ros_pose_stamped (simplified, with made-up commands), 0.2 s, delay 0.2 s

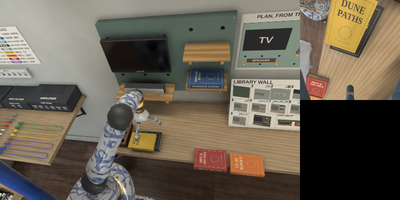R 456 -99 156, -9 1 -100, 98 -19 -9, 142, tips 0 -96 138, 83 48 138, -83 48 138. Base. Camera -224 -468 1186, 63 27 -73, 20 -96 -18
pose: {position: {x: 0.4555, y: -0.0994, z: 0.1562}, orientation: {x: -0.770, y: -0.637, z: 0.029, w: 0.033}}
gripper: {position: 0.1421}
thumb: {thumb_x: 0.0000, thumb_y: -0.0958, thumb_z: 0.1381}
index: {index_x: 0.0833, index_y: 0.0483, index_z: 0.1379}
middle: {middle_x: -0.0828, middle_y: 0.0481, middle_z: 0.1378}
base: {forward: 0.0000, left: 0.0000, turn_left: 0.000}

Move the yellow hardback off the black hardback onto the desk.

pose: {position: {x: 0.4497, y: -0.0808, z: 0.1195}, orientation: {x: -0.702, y: -0.712, z: 0.006, w: -0.002}}
base: {forward: 0.0000, left: -0.0001, turn_left: 0.000}
